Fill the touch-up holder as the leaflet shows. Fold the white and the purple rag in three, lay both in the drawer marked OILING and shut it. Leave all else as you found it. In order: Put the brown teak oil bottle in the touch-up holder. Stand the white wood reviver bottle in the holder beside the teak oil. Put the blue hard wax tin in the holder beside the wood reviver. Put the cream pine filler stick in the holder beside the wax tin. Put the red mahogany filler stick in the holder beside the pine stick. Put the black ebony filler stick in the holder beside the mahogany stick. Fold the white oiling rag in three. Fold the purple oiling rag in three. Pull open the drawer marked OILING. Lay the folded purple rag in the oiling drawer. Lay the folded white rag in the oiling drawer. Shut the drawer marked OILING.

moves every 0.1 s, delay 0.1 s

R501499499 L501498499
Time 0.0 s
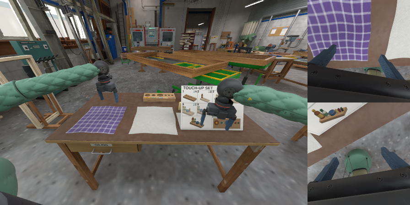C531 R579601351500600500596500471110e679563276 L423593407500600500596500471110e330556323 E517531

R501498499 L501497499
R500495498 L501494498
R500490498e498493503 L501490498e503492505
R500486498e498488503 L500485499e503485504
R501481499e498484503 L500481499e503482505
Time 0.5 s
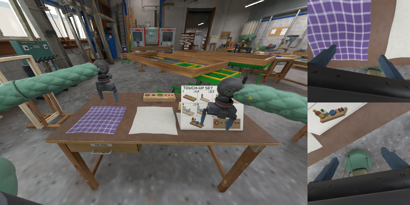C531 R579601351500600500596500471110e679562276 L423592406500600500596500471110e330556323 E517531

R501479498e498483503 L500478498e503481505
R501474499e498478503 L501474498e504477506
R501472499e498476503 L501471499e504475506
R501472499e498477504 L501471499e504476506
